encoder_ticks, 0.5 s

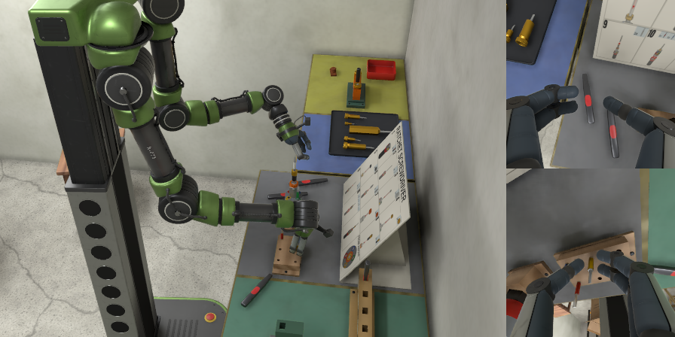R joints -6 7 76 45 -74 110, 488 -84 908, -14 12 -98, -35 -94 -6, 18, tips 0 -18 145, 12 17 146, -12 17 146. L joints 22 -7 98 50 -81 51, 522 279 984, 58 0 -82, 0 -100 0, 32, tips 0 25 130, 12 -24 131, -12 -24 131. Torso joints 832. Base. Camera 424 -1361 2223, -4 78 -62, 100 4 -2
1978,2123,2913,2556,1212,3300,18,0,-18,145,12,17,146,-12,17,146,2303,1971,3164,2621,1124,2629,32,0,25,130,12,-24,131,-12,-24,131,832,0,0,2048

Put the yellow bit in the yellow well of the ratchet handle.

1978,2122,2913,2556,1211,3300,7,0,-9,145,12,17,146,-12,10,146,2303,1971,3164,2621,1124,2629,32,0,25,130,12,-24,131,-12,-24,131,832,0,0,2048
